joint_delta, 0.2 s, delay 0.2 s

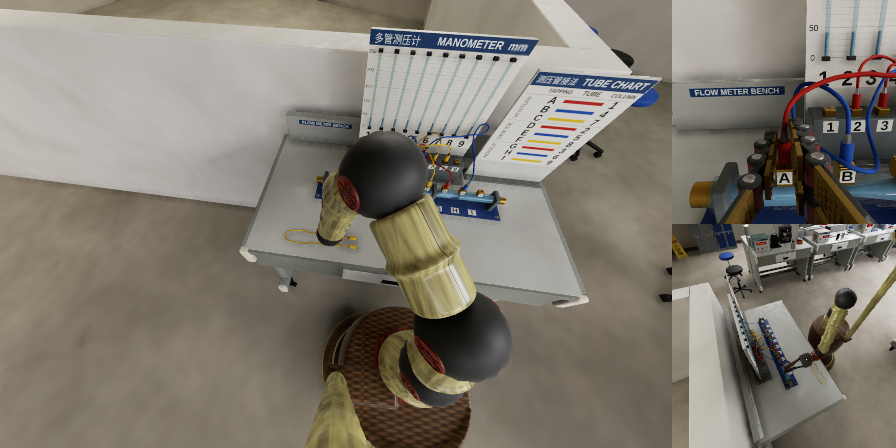R joints -37 16 34 115 -137 73 -11, 628 231 120, 99 -6 -11, -6 -100 2, 12. Torso joints 83. Base. Camera 39 200 758, 50 5 -87, 10 -100 0

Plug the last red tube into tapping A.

R500512506495498499506488 B500500500
